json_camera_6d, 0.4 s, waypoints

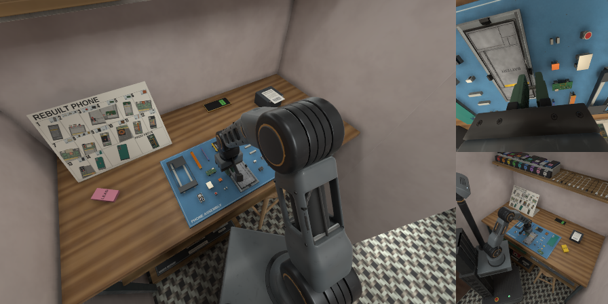R 3 70 748, 0 61 79, -86 41 -31, 15. Base. Head 10 53. Camera 696, 0 -61 -80
{"arm": {"position": [0.003, 0.070, 0.748], "rotation": [0.516, 0.679, -0.522, -0.857, 0.411, -0.312], "gripper": 0.015}, "base": [0.000, 0.000, 0.000], "head": [0.168, 0.920]}

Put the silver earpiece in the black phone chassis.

{"arm": {"position": [0.009, 0.023, 0.795], "rotation": [0.516, 0.682, -0.519, -0.856, 0.413, -0.310], "gripper": 0.010}, "base": [0.000, 0.000, 0.000], "head": [0.167, 0.920]}
